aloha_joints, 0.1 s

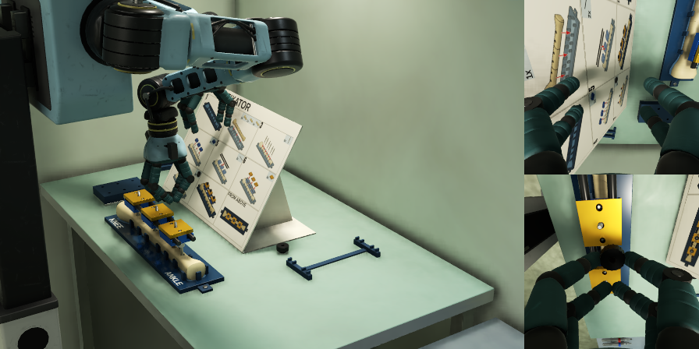R joints 82 1 -118 113 -108 72 -60, 235 24 140, 0 -9 -100, 100 -5 1, 20, tips 18 -17 131, 19 19 131, -19 8 127, -19 -8 128. L joints 86 54 -102 114 -100 76 -119, 423 200 220, 1 0 -100, -100 1 -1, 67, tips 19 42 131, 19 -42 131, -19 -42 131, -19 42 131. Torso joints 909. Base. Camera -403 -1366 795, 49 79 -37, 85 -53 0
[1.494, 0.945, -1.788, 1.990, -1.739, 1.333, -2.083, 0.60, 0.019, 0.042, 0.131, 0.019, -0.042, 0.131, -0.019, -0.042, 0.131, -0.019, 0.042, 0.131, 1.426, 0.016, -2.067, 1.972, -1.881, 1.262, -1.040, 0.18, 0.018, -0.017, 0.131, 0.019, 0.019, 0.131, -0.019, 0.008, 0.127, -0.019, -0.008, 0.128, 0.909, 0.000, 0.000, 0.000]

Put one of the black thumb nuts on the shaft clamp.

[1.494, 0.942, -1.788, 1.989, -1.739, 1.333, -2.082, 0.61, 0.019, 0.042, 0.131, 0.019, -0.043, 0.131, -0.019, -0.043, 0.131, -0.019, 0.043, 0.131, 1.409, -0.021, -2.075, 1.952, -1.887, 1.255, -1.067, 0.04, 0.018, -0.011, 0.129, 0.019, 0.008, 0.128, -0.019, 0.010, 0.128, -0.019, -0.010, 0.129, 0.909, 0.000, 0.000, 0.000]
